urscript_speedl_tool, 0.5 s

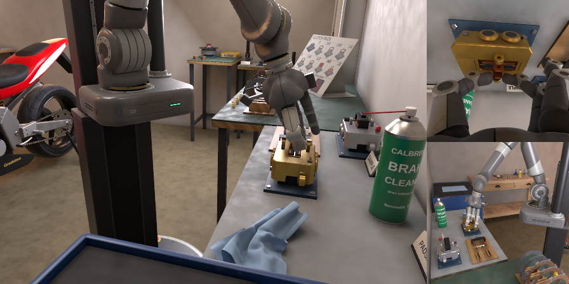R 206 273 702, 35 93 -8, 26 -2 96, 16, tips 0 -21 157, 30 95 177, 0 18 160, -30 94 176. Base. Camera 357, 0 36 93, 100 -1 0

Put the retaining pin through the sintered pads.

speedl(in_tool([-0.005, 0.134, -0.044, 0.01, 0.50, -0.10]), a=5)
rq_move(231)
set_thumb([0.000, 0.007, 0.001])
set_index([0.000, 0.043, -0.025])
set_middle([0.000, -0.005, 0.000])
set_ring([0.000, 0.045, -0.027])
set_base([0.000, 0.000, 0.000])
